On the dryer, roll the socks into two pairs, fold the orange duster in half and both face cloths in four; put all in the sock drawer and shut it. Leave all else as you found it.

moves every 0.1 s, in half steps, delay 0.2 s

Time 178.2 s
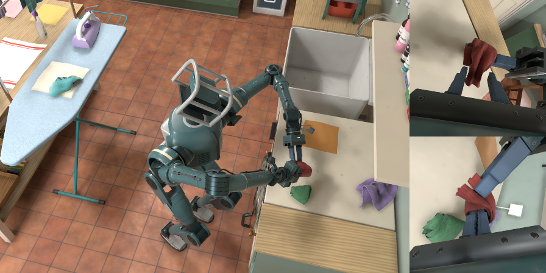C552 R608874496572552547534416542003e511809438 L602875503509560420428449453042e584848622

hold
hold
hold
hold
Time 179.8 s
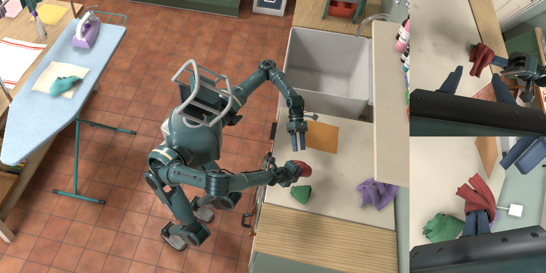C552 R608874496572552547534416542003e511809438 L605864515509565425437445445060e579846627

L529492503515480524500
L528494501515482524500
L526496499515482524500
L524498499515482524500
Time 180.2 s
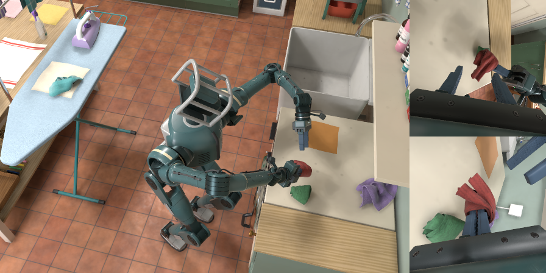C552 R608874496572552547534416542003e511809438 L611862516506575434456442431060e586845621

L518500500515482524500
L512502499515480524500
L508502499515480524500
L508502497513482525500
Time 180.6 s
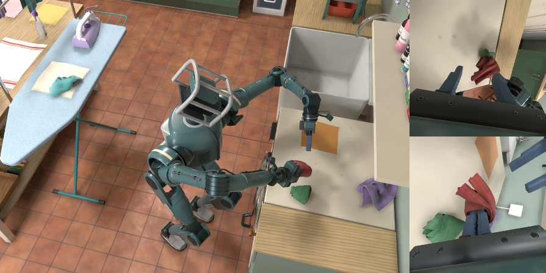C552 R608874496572552547534416542003e511809438 L615862515500582443477444420060e591844614

L505502495513482525500e517486470
L505502495515482524500
R500500500 L503500494515482524500
L503504492515482524500
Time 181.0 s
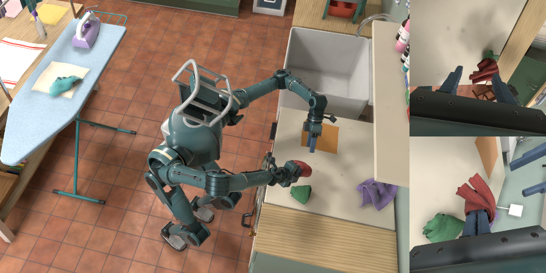C552 R608874496572552547534416542003e511809438 L617862515492587451498451413060e595842607

L503504490515482524500
L501502490515480524500
L499502488515480524500
L499502488515482524500
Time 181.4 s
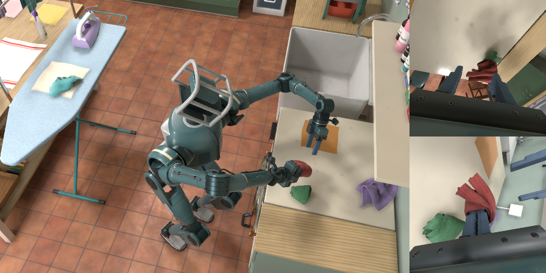C552 R608874496572552547534416542003e511809438 L617863513482590460519463409060e598841600

L498502486515482524500
L498502484513482525500
L496502482513482525500
L494502483515482524500
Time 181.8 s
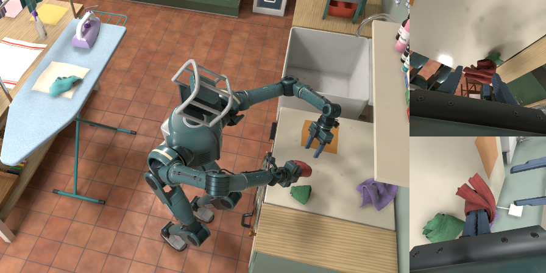C552 R608874496572552547534416542003e511809438 L617863510471590466537478410060e601840592

L494502481515482522500
L494504481513484521500
L494504487510488515500
L497502490505492511500
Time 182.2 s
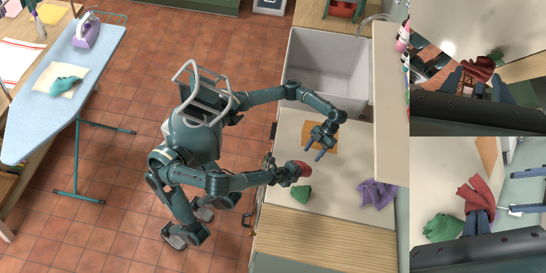C552 R608874496572552547534416542003e511809438 L615864506460587471551495414060e603839585

L499500494503496506500
L500500498
hold
hold
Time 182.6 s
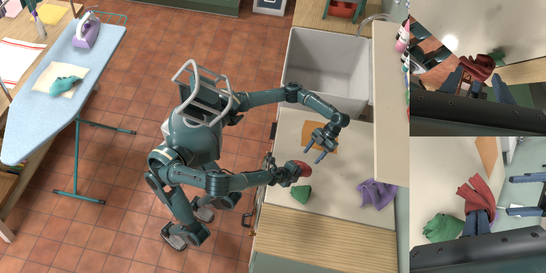C552 R608874496572552547534416542003e511809438 L615864505457586472554500416060e603839583

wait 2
L498502498500500500522
L498506496
L495512493
L495516489
L493518489
